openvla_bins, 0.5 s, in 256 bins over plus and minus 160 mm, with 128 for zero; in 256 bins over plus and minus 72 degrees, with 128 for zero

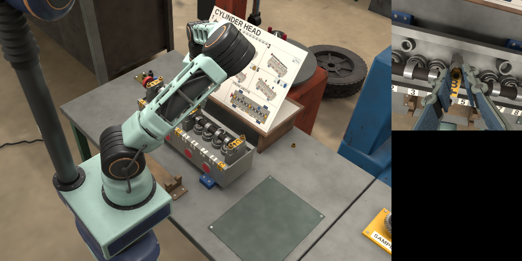R 11 -105 1378, 0 70 71, 95 23 -23, 21. Base. Camera 1120, 0 -70 -71

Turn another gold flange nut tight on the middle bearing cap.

128 128 128 128 128 128 0 128 128 128
